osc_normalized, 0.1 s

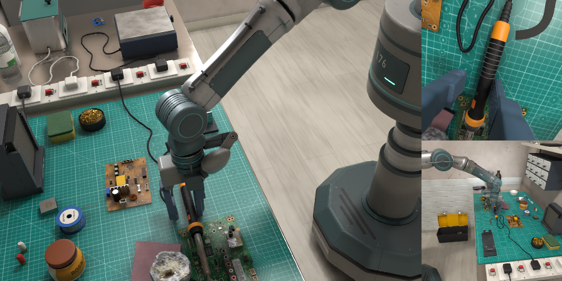R 744 234 22, -1 6 -100, -100 3 1, 40. Camera 820 812 751, -15 -72 -68, -96 26 -6

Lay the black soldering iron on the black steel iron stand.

[0.000, 0.001, -0.006, 0.000, 0.000, 0.000, 0.12]
